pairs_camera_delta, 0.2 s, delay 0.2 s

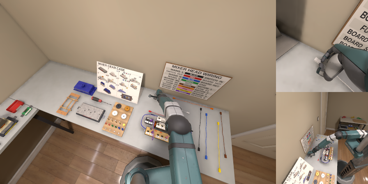R 158 41 1033, -27 40 88, 42 -77 48, 0, tips 18 37 107, 18 58 109, 7 45 62. Base. Head 82 58. Camera 930, 0 -53 -85

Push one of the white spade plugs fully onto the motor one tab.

position x=-3 y=+17 z=+31 rotation rx=+0.0 ry=-0.1 rz=+0.0 thumb thumb_x=+1 thumb_y=+10 thumb_z=-5 index index_x=+2 index_y=-10 index_z=-6 middle middle_x=+0 middle_y=+0 middle_z=+0 | base forward=+0 left=+0 turn_left=+0.0
